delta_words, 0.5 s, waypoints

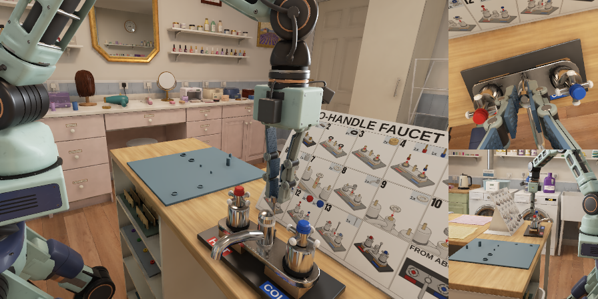R 106 210 422, 2 100 0, 64 -1 -77, 16. Base. Camera 362, 1 31 95, 100 -3 0

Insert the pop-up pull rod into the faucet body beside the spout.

R up 20 tipleft 1 B500500500
